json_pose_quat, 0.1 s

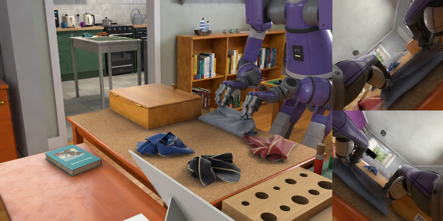R 429 -67 847, 63 0 -77, 77 11 63, 0, tips 15 38 125, 22 51 126, 3 46 125, -12 47 122. L 448 81 840, 64 1 -77, -76 17 -63, 0, tips 15 -38 125, 21 -52 126, 5 -49 127, -13 -47 121. Base. Camera 1370 905 1239, -53 -79 -30, -83 56 -1
{"right": {"position": [0.429, -0.067, 0.847], "rotation": [0.250, 0.629, 0.701, 0.226], "gripper": 0.000, "thumb": [0.015, 0.038, 0.125], "index": [0.022, 0.051, 0.126], "middle": [0.003, 0.046, 0.125], "ring": [-0.012, 0.047, 0.122]}, "left": {"position": [0.448, 0.081, 0.840], "rotation": [0.261, -0.608, 0.718, -0.215], "gripper": 0.000, "thumb": [0.015, -0.038, 0.125], "index": [0.021, -0.052, 0.126], "middle": [0.005, -0.049, 0.127], "ring": [-0.013, -0.047, 0.121]}, "base": [0.000, 0.000, 0.000]}

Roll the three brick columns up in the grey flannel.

{"right": {"position": [0.422, -0.067, 0.835], "rotation": [0.262, 0.625, 0.696, 0.237], "thumb": [0.019, 0.070, 0.109], "index": [0.019, 0.030, 0.116], "middle": [0.005, 0.038, 0.120]}, "left": {"position": [0.440, 0.081, 0.832], "rotation": [0.273, -0.604, 0.714, -0.226], "thumb": [0.019, -0.072, 0.109], "index": [0.019, -0.033, 0.117], "middle": [0.005, -0.038, 0.120]}}
